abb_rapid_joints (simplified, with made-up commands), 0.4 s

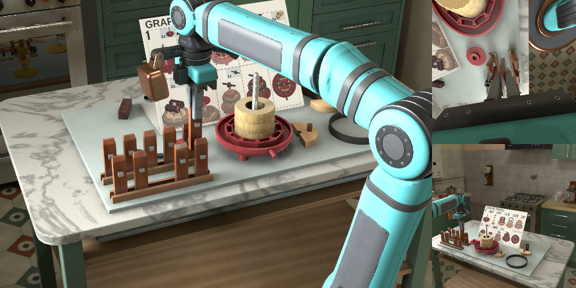R joints -4 -17 108 1 88 -77, 484 31 169, 0 1 -100, -99 16 0, 10. Camera -651 798 914, 69 -50 -52, -58 -81 1
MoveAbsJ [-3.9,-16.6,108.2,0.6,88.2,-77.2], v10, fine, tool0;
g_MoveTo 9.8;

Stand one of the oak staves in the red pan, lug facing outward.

MoveAbsJ [10.5,-18.2,109.4,0.2,88.7,-88.7], v300, fine, tool0;
g_MoveTo 0.0;
